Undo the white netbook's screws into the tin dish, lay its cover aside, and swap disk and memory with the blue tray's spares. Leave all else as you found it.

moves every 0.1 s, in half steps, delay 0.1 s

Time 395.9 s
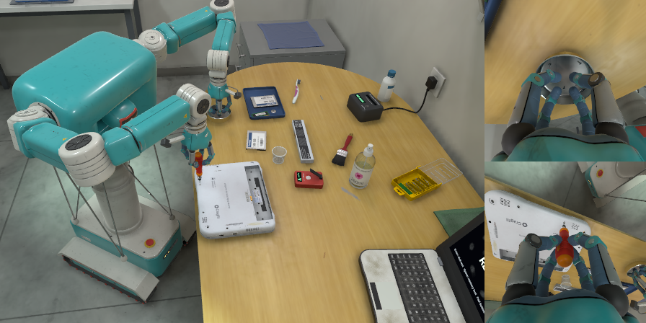C544 R478698455501600502539498592016t500484621i514500622m500514622r484500622e423649407 L490725553500600500514500401022t500517623i517500623m500482624r483500623e492661625

R499498502500618500500i461507464m505460463r539507465
R500500500500618500500i461507464m505460463r539507465e497478507
R502500501500618500500i461507464m505460462r539507465
R499498502500618500500i461507464m505460462r539507465
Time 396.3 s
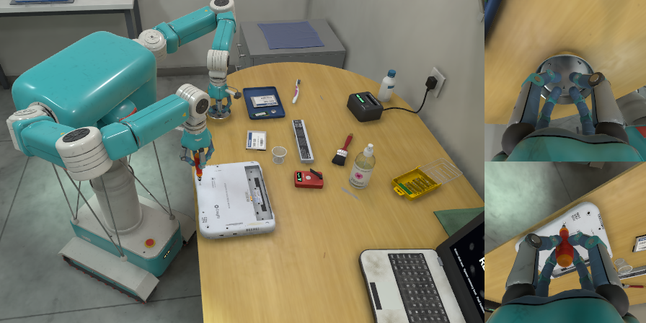C544 R479699455502600500595498530016t500484621i514500622m500514622r484500622e422645408 L490725553500600500514500401022t500517623i517500623m500482624r483500623e492660625

R499500502502618501500i461507464m505460463r539507465e498480510
R500498500501618503500i461507464m505460463r539507465
R500498500499618502500i461507464m505460463r539507465
R500498500500618500500i461507464m505460462r539507465e500480513
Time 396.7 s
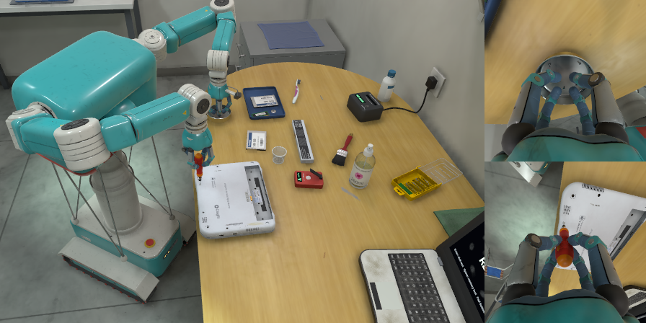C544 R479699455501600499584498446016t500484621i514500622m500514622r484500622e422641410 L490725553500600500514500401022t500517623i517500623m500482624r483500623e492660625

R499500497500616500500i461507464m505460462r539507465
R498498499500618500500i461507464m505460463r539507465
R498498499499610502500i461507464m505460463r540507465e497478514
R498498499498570499500i461507464m505460463r540508465
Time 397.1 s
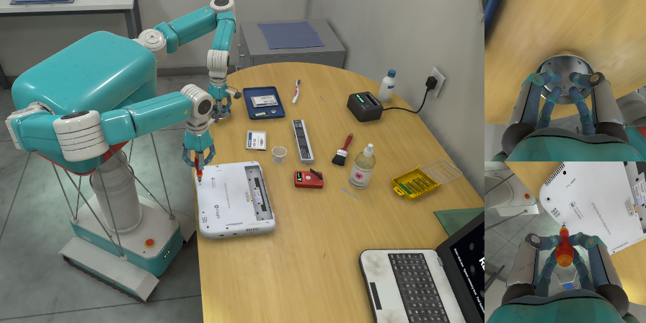C544 R479699455500600498513498401016t500484621i514500622m500514622r484500622e422637412 L490725553500600500514500401022t500517623i517500623m500482624r483500623e492660625

R497498501498526499500i461507464m505460462r540508465
Rt500528479i463508468m505462466r538508468
Rt500523485i469509477m506468475r532510477
Rt500523486i470509479m506468476r530509479
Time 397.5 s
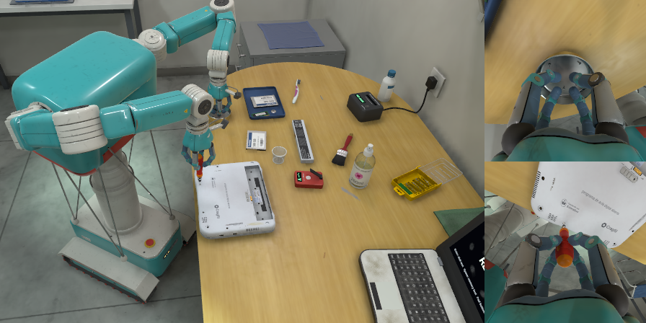C544 R479699454499600498481497402017t500484621i514500622m500514622r484500622e421634414 L490725553500600500514500401022t500517623i517500623m500482624r483500623e492661625

R498498499i470509478m506465471r530509479
R498500499i470509478m506465471r530509479
R498504499i470509478m506465471r530509479
R497506501500492500500i470509478m506465471r530509479
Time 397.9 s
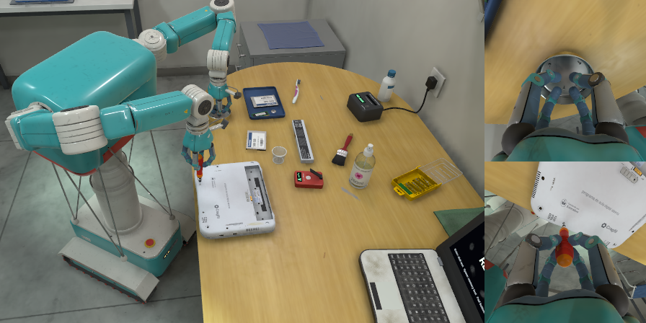C544 R479700454499600498482498402017t500484622i514500622m500514622r484500622e421634414 L490725553500600500514500401022t500517623i517500623m500482624r483500623e492660625

R497506501500452500500t500525484i468508476m506463469r532509477
R500506500500408500500t500527481i465508471m505461464r536508472
R500506500500386500500t500530478i462507466m504459459r538507467
R497506501500382500500t500531476i461506464m504459458r540507465e504522489
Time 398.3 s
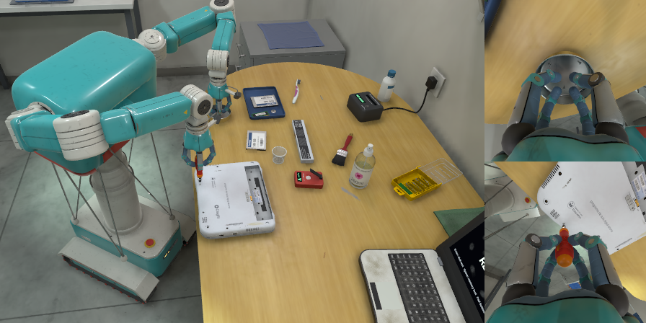C544 R479700455501600498526498403017t500484622i514500622m500514622r484500622e422637412 L490725553500600500514500401022t500517623i517500623m500482624r483500623e492661625

R497506501500380500500i461506464m505460462r540507465
R497506501500382500500i461507464m505461465r539507465
R497506501498380499500i461507464m505461464r539507465e504522491
R496504500498380499500i461507464m505460463r539507465
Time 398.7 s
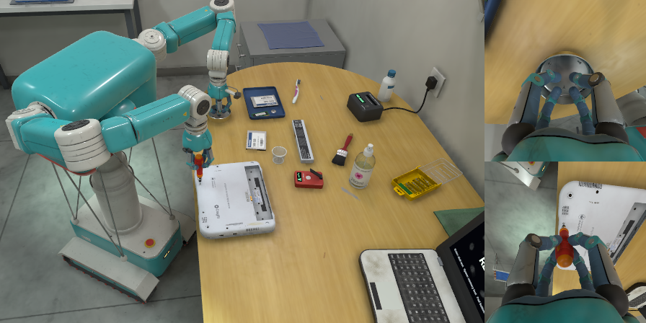C544 R479700455502600499590498457016t500484622i514500622m500514622r484500622e422642409 L490725553500600500514500401022t500517623i517500623m500482624r483500623e492660625

R496504500500380500500i461507464m505460463r539507465
R498504499500380500500i461507464m505460463r539507465e504526491
R498504499498380499500i461507464m505461464r539507465
R496504499498380499500i461507464m505461464r539507465e503522493
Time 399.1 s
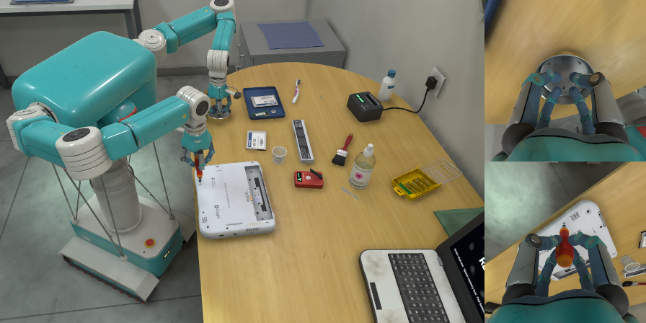C544 R479700455503600501591497542016t500484622i514500622m500514622r484500622e422646407 L490725553500600500514500401022t500517623i517500623m500482624r483500623e492661625

R496504499500380500500i461507464m505460463r539507465
R496504499500382500500i461507464m505460463r539507465e504520495
R498504499498380499500i461507464m505461463r539507465
R498504499498380499500i461507464m505461463r539507465
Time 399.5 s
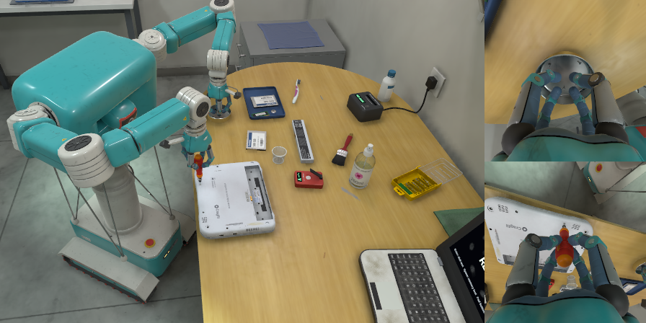C544 R478700455501600502527497596016t500484622i514500622m500514622r484500622e423650406 L490725553500600500514500401022t500517623i517500623m500482624r483500623e492661625

R498504499500380500500i461507464m505461463r539507465e506516500
R499504497500380500500i461507464m505460463r539507465
R499504497500380500500i461507464m505460463r539507465
R499504497500380500500i461507464m505461463r539507465
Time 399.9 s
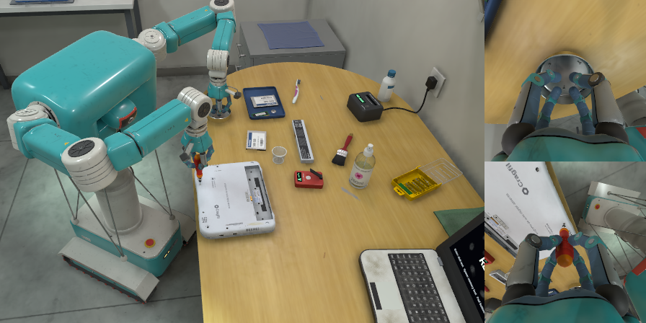C544 R478700455499600502443498582016t500484622i514500622m500514622r484500622e424653406 L490725553500600500514500401022t500517623i517500623m500482624r483500623e492660625

R501504498500380500500i461507464m505461463r539507465e504514501
R500502500499380497500i461507464m505461463r539507465
R500502500498378499500i461507464m505460463r539508465
R500504500500388500500t500530477i461507464m505460463r539508465
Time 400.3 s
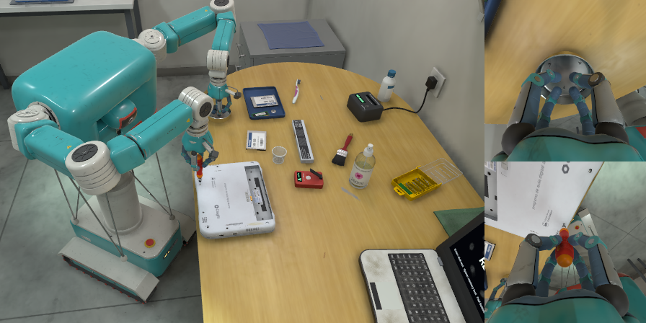C544 R478700455498600501400498509016t500484622i514500622m500514622r484500622e425656406 L490725553500600500514500401022t500517623i517500623m500482624r483500623e492660625

R500504500500430500500i461507464m505460463r539508465
R498502499500472500500i461507464m505461463r539508465
Ri461507464m505460463r539508465
Ri461507464m505460463r539508465
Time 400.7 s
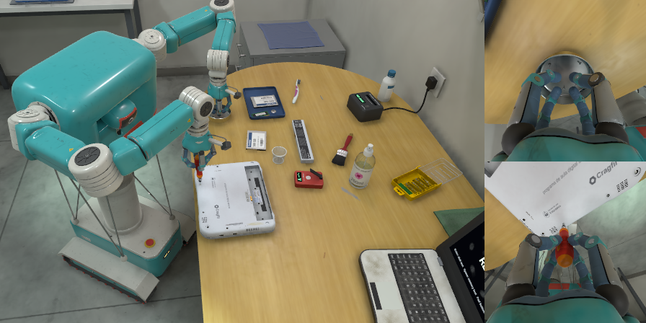C544 R478700454498600500406498467016t500484622i514500622m500514622r484500622e426658407 L490725553500600500514500401022t500517623i517500623m500482624r483500623e492660625

Ri461507464m505460463r539508465
R497500501i461507464m505460463r539508465
R499496502i461507464m505460463r539508465
R499494502i461507464m505460463r539508465
R497492501t500528479i463508468m505462466r537508469
R497488501t500524484i469509476m506468475r531510477
